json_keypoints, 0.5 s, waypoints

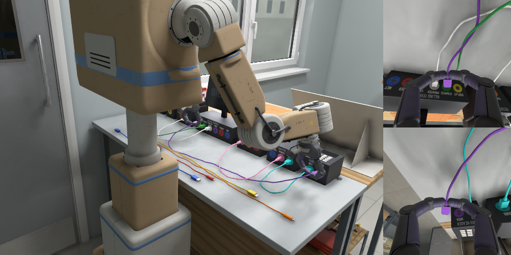R 416 -395 870, 25 -9 -96, 31 95 -1, 1, tips 0 -10 130, 0 8 131. L 412 213 871, 25 8 -97, -28 96 1, 1, tips 0 10 130, 0 -8 131. Base. Camera -466 -789 1373, 61 70 -36, 76 -65 2
{"right": {"points": [386.3, -384.2, 986.2, 412.5, -405.5, 870.6, 419.2, -385.2, 870.3], "thumb": [0.0, -10.3, 129.9], "index": [0.0, 7.8, 130.7]}, "left": {"points": [382.0, 202.8, 987.0, 408.7, 222.8, 871.3, 414.5, 202.8, 871.0], "thumb": [0.0, 9.8, 129.9], "index": [0.0, -7.5, 130.7]}, "base": [0.0, 0.0, 0.000]}

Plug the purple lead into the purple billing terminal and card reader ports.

{"right": {"points": [411.6, -387.7, 952.7, 443.0, -398.3, 836.9, 443.0, -378.3, 836.8], "thumb": [0.0, -5.2, 127.9], "index": [0.0, 0.8, 126.7]}, "left": {"points": [408.2, 155.6, 953.6, 438.7, 166.2, 837.6, 439.2, 146.2, 837.7], "thumb": [0.0, 4.9, 126.9], "index": [0.0, 0.5, 125.8]}, "base": [0.0, -0.1, 0.000]}
